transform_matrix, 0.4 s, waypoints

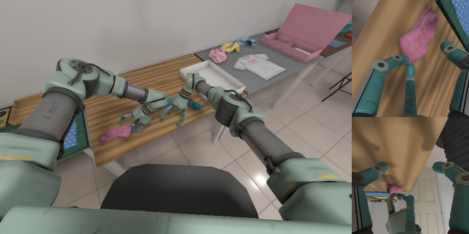R 554 57 836, -34 46 -82, -94 -18 29, 89, tips 0 -53 147, 46 26 146, -46 26 147. L 485 254 844, -10 64 -76, -11 76 64, 43, tips 0 66 146, 10 -6 147, -10 -6 147. Base. Head 3 52. Camera 103 5 1425, 62 3 -79, 5 -100 0
right matrix: 0.013 -0.939 -0.343 0.554 -0.870 -0.180 0.460 0.057 -0.494 0.293 -0.819 0.836; gripper: 0.089; thumb: 0.000 -0.053 0.147; index: 0.046 0.026 0.146; middle: -0.046 0.026 0.147
left matrix: -0.989 -0.114 -0.097 0.485 -0.149 0.756 0.637 0.254 0.001 0.645 -0.764 0.844; gripper: 0.043; thumb: 0.000 0.066 0.146; index: 0.010 -0.006 0.147; middle: -0.010 -0.006 0.147
base: 0.000 0.000 0.000
head: 0.049 0.900

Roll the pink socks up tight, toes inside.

right matrix: 0.013 -0.939 -0.342 0.554 -0.869 -0.180 0.461 0.057 -0.494 0.292 -0.819 0.836; gripper: 0.090; index: 0.046 0.027 0.146; middle: -0.046 0.027 0.147
left matrix: -1.000 0.020 0.014 0.471 0.024 0.756 0.654 0.252 0.003 0.654 -0.756 0.824; gripper: 0.044
